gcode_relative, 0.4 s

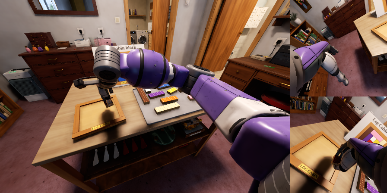R 571 -107 92, -1 0 -100, 100 -2 -1, 28, tips 15 25 124, 24 68 125, 6 69 124, -10 43 56. L 462 353 246, 0 0 -100, -100 0 0, 96, tips 15 12 123, 21 -106 124, 4 -106 125, -12 -107 122. Base. Head -35 37. Camera 200 -50 375, 65 -46 -61, -58 -81 0

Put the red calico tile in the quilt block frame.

T1 G91 G1 X29.6 Y39.7 Z-17.7 A0.1 B-0.1 C-6.2 S13.2
